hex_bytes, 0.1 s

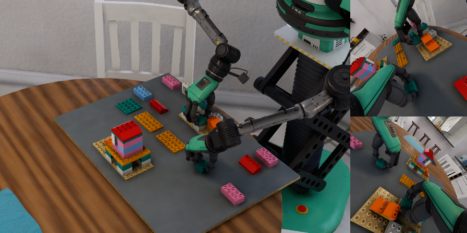R 88 1103 1395, 0 100 1, -83 0 -56, 27, tips 15 26 124, 24 68 125, 6 68 125, -10 43 56, -22 42 51. L 93 1131 1213, 0 100 0, 62 0 -78, 27, tips 15 -26 124, 24 -68 125, 6 -68 125, -10 -40 64, -21 -39 57. Base. Camera 1162, 1 62 79, 100 -1 0

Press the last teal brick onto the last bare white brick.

8017F1802800800800E038008008008008008008008008008008008008008008008257E67C28008017B9E117FC81680E8008008008008008008008007F1800800800800800800
